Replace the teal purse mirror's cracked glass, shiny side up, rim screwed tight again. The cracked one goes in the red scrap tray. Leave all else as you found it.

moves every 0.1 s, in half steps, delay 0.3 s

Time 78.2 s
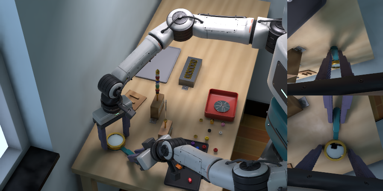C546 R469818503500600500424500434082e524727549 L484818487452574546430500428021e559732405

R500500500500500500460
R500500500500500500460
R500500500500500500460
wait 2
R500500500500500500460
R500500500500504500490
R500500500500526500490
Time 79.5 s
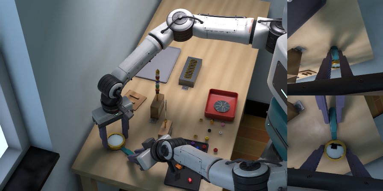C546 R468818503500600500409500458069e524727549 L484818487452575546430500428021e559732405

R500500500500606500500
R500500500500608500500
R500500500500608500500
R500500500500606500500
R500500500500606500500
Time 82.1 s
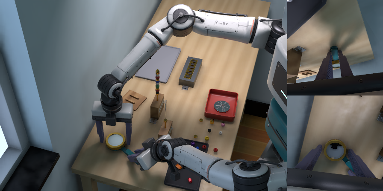C546 R468818503500600500599500489082e523720546 L484818487452575546430500428021e559733405

R500500500500426500500
R500500500500408500500
R500500500500400500500
R500502500500398500500
R500500500500398500500
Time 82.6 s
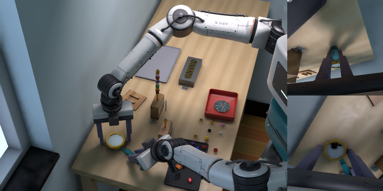C546 R468818503500600500595500532082e523722546 L484818487452575546430500428021e559733405

R500500500500398500500
R500500500500396500500
R500500500500396500500e501500502
R500500500498398501500
R500500500498398501500
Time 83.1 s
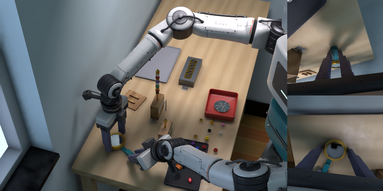C546 R469818503501600500527500596082e523724547 L484818487452575546430500428021e559733405

R500502500500398500500
R500500500500398500500
R500500500500398500500
R500500500500398500500
R500500500500398500500
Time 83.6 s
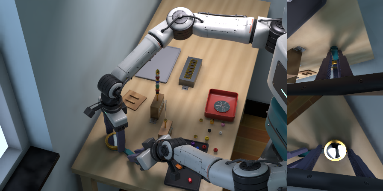C546 R468818503500600500436500577082e523726548 L484818487452574546430500428021e559732405

R500500500500398500500e500498500
R500500500500396500500
R499500498500396500500
R500500500500398500500
R500500500500400500500
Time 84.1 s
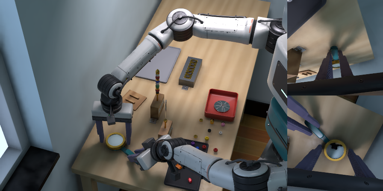C546 R469818503500600500400500491082e523726548 L484818487452574546430500428021e559732405

R500500500500404500500
R501500502500412500500
R500500500500432500500
R500500500500454500500
R500500500500476500500
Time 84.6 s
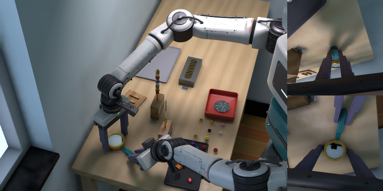C546 R468818503500600500449500414082e524728549 L484818487452574546430500428021e559732405

hold
hold
R500500500502502499460
R500500500500502500460
R500502500500500500460
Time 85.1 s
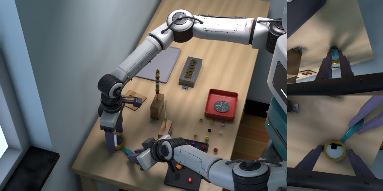C546 R468818503500600500476500403082e524728549 L484818487452574546430500428021e559732405

hold
R500500500500500500490
R500500500500500500490
R500500500500504500490
R500500500500526500500
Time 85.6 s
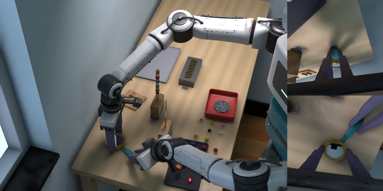C546 R468818503500600500476500403070e524728549 L484818487452575546430500428021e559732405

R500500500500552500500e498494497
R500500500500576500500 Le498496504
R500500500500594500500
R500500500500604500500
R500502500500606500500
R500500500500604500500 L500500500
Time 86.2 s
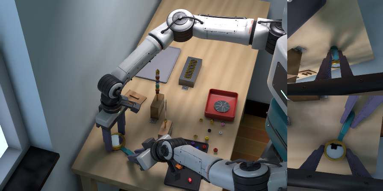C546 R468818503500600500436500423070e524727549 L484818487452574547430500429021e559732405

R500500500500604500500
R500500500500606500500
R500500500500606500500
R500500500500606500500e498492494 Le500502500
R500500500500604500500
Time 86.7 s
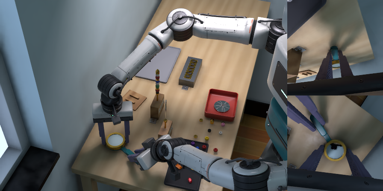C546 R468818503500600500401500512070e523726549 L484818487452575546430500429021e559732405

R500500500500604500500
R500500500500606500500
R500500500500606500500
R500500500500604500500
R500500500500604500500e501490494
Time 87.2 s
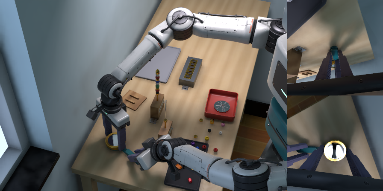C546 R468818503500600500456500590070e523725548 L484818487452575546430500429021e559732405

R500500500500602500500
R500500500500586500500
R500500500500568500500
R499500498500560500500
R499500498500556500500
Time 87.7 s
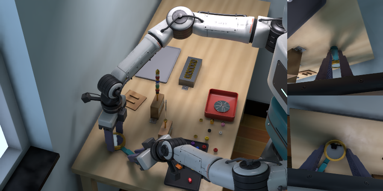C546 R468818503500600500541500591070e523723547 L484818487452575546430500429021e559732405

R499500498500552500500
R499500496498544501490
R498500497500526500490
R498500497500510500490
hold
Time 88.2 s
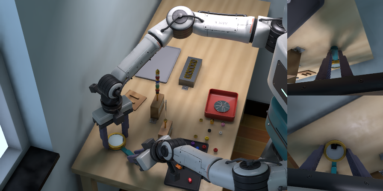C546 R469818503500600500584500555070e523723547 L484818487452575546430499428021e559732405

hold
hold
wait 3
R498500497498518501500
R498500497498532501500
R498500497498536501500
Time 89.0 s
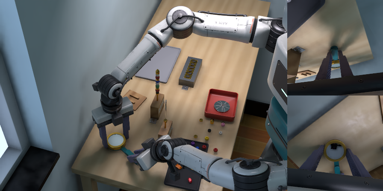C546 R469818503501600501588499548069e523723547 L484818487452575546431499428021e559732405

R498498497500532500500
R497498500500522500500e499490493
L504500505502500499500
hold
hold
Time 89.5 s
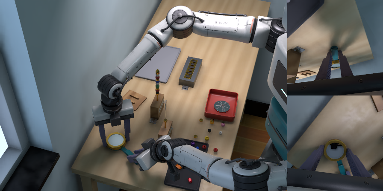C546 R469818503501600500597499525070e523722546 L484818487452574546430499428021e559732405

L504500505502500499539
hold
hold
hold
hold
hold
